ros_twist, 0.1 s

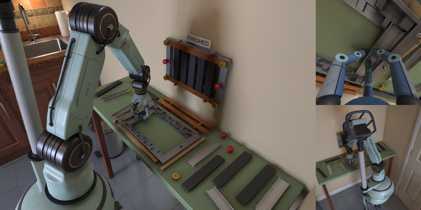R 365 168 21, 0 0 -100, -2 100 0, 18, tips 0 -17 147, 15 9 146, -15 8 146. Base. Camera -67 -503 677, 50 63 -59, 78 -63 -2

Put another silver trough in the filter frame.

twist: {linear: {x: 0.000, y: 0.000, z: 0.090}, angular: {x: 0.00, y: 0.00, z: 0.00}}
gripper: {position: 0.019}
thumb: {thumb_x: 0.000, thumb_y: 0.000, thumb_z: 0.000}
index: {index_x: 0.000, index_y: 0.000, index_z: 0.000}
middle: {middle_x: 0.000, middle_y: 0.000, middle_z: 0.000}
cmd_vel: {linear: {x: 0.000, y: 0.000}, angular: {z: 0.00}}
